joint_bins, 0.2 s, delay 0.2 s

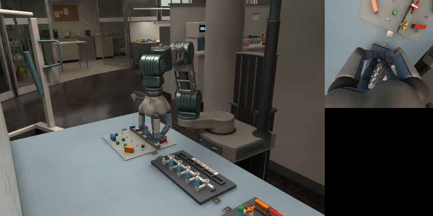R joints 26 -63 16 82 1 82 -121, 526 162 102, 0 0 -100, -92 39 0, 7, tips 0 -13 157, 13 0 157, 0 13 158, -13 0 157. Torso joints 496. Base. Camera 928 916 502, -47 -82 -32, -86 51 -3

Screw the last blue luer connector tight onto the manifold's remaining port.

126 128 133 129 127 123 126 0 128 128 128 128 128 128 128 128 128 128 128 128 128 128 128 128
